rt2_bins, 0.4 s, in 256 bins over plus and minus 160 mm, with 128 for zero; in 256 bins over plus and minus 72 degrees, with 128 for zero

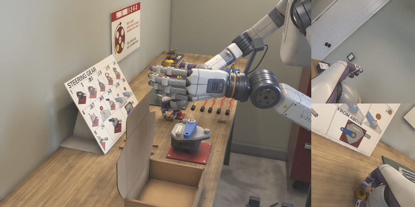R 554 -180 15, 0 -1 -100, 92 -40 0, 11, tips 15 29 124, 16 66 125, 6 44 67, -10 40 60, -21 39 54. L 400 467 458, 91 -40 3, -40 -91 -9, 96, tips 15 12 123, 21 -106 124, 4 -106 125, -13 -107 122, -28 -104 102. Base. Camera 199 1282 725, 25 -88 -39, -96 -29 2

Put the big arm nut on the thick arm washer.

0 126 131 158 129 129 133 255 128 128 128 128 128 128 128 128 126 128 129 127 128 128 127 128 128 128 128 128 128 0 128 128 128 128 128 128 128 128 128 128 128 128 128 128 128 128 128 128
